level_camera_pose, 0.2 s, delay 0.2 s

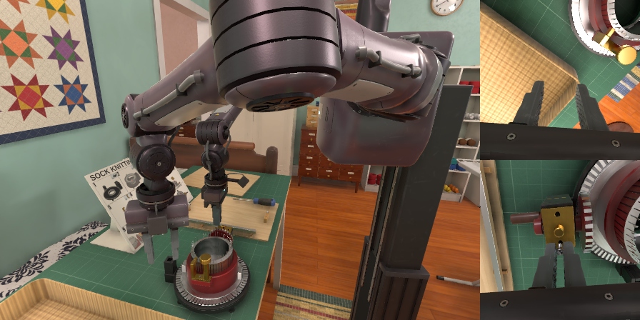R -71 428 678, 0 100 1, -18 0 -98, 8. L -157 343 414, 0 100 0, 97 0 26, 36. Base. Camera 560, 0 32 95, 100 0 0
R482607420500600501482500402008 L461586354500600500597500526036 B500500500

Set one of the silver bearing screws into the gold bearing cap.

R482609419500600500482500402000
